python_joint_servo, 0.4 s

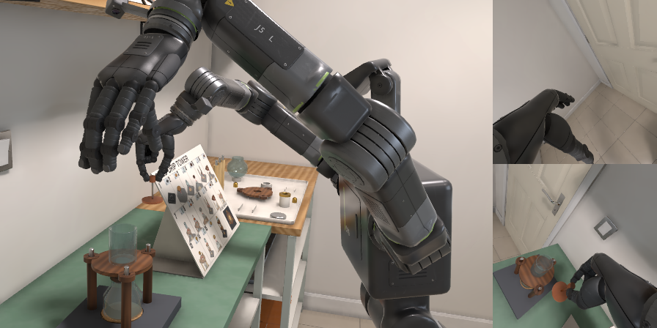R joints 130 19 -94 86 87 -78 58, 550 -3 308, 3 0 -100, 98 20 3, 2, tips 16 34 124, 16 59 126, 7 44 67, -10 41 59, -21 41 53. L joints 150 40 -110 51 74 -109 54, 519 481 468, 0 0 -100, -47 -88 0, 96, tips 15 12 123, 21 -106 124, 4 -106 125, -13 -107 122, -28 -104 102. Torso joints 201. Base. Camera 410 1068 597, -6 -97 -23, -100 4 6
right.servo_j([2.276, 0.327, -1.636, 1.497, 1.527, -1.356, 1.009])
right.gripper.move(0.002)
right.move_thumb(0.016, 0.034, 0.124)
right.move_index(0.016, 0.059, 0.126)
right.move_middle(0.007, 0.044, 0.067)
right.move_ring(-0.010, 0.041, 0.059)
right.move_little(-0.021, 0.041, 0.053)
left.servo_j([2.625, 0.700, -1.925, 0.884, 1.298, -1.898, 0.947])
left.gripper.move(0.096)
left.move_thumb(0.015, 0.012, 0.123)
left.move_index(0.021, -0.106, 0.124)
left.move_middle(0.004, -0.106, 0.125)
left.move_ring(-0.013, -0.107, 0.122)
left.move_little(-0.028, -0.104, 0.102)
torso.move(0.201)
base.move(0.000, 0.000, 0.000)

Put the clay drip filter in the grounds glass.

right.servo_j([2.228, 0.080, -1.641, 1.167, 1.517, -1.321, 0.923])
right.gripper.move(0.000)
right.move_thumb(0.017, 0.041, 0.122)
right.move_index(0.017, 0.052, 0.124)
right.move_middle(0.006, 0.044, 0.066)
left.servo_j([2.626, 0.699, -1.924, 0.885, 1.298, -1.900, 0.948])
